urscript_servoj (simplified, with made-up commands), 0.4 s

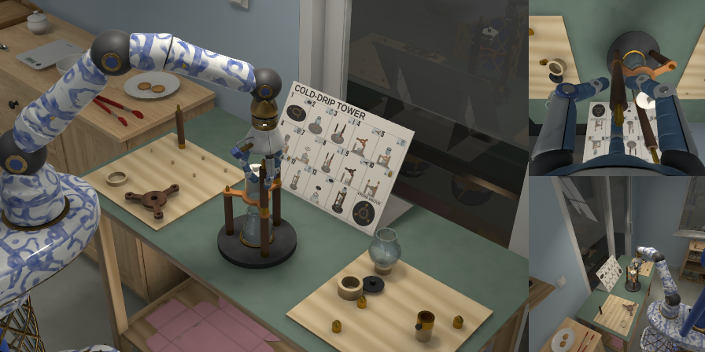R joints 44 39 1 73 0 69 -103, 458 -381 260, -1 1 -100, 50 87 1, 27, tips 0 -21 146, 20 11 146, -18 10 146. Torso joints 578. Base. Camera -555 -1373 1256, 59 57 -57, 69 -72 -1
servoj([0.7709, 0.6825, 0.0109, 1.2670, -0.0056, 1.2062, -1.8057])
rq_move(207)
set_thumb([0.000, -0.021, 0.146])
set_index([0.020, 0.011, 0.146])
set_middle([-0.018, 0.010, 0.146])
set_torso([0.578])
set_base([0.000, 0.000, 0.0000])

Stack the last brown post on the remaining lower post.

servoj([0.7595, 0.6311, 0.0155, 1.1384, -0.0076, 1.3860, -1.7909])
rq_move(191)
set_thumb([0.000, -0.026, 0.146])
set_index([0.023, 0.013, 0.146])
set_middle([-0.022, 0.013, 0.146])
